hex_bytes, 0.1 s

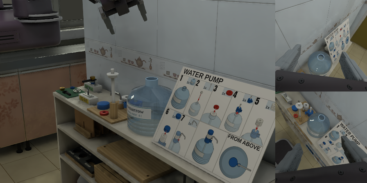R -32 131 1081, 23 73 64, 93 -36 8, 94. L -75 99 1386, 83 50 -25, -32 6 -94, 94. Base. Camera 583, 0 31 95, 100 1 0

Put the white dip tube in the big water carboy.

7F78057FF80080080000080480480980080080000083D6D6803
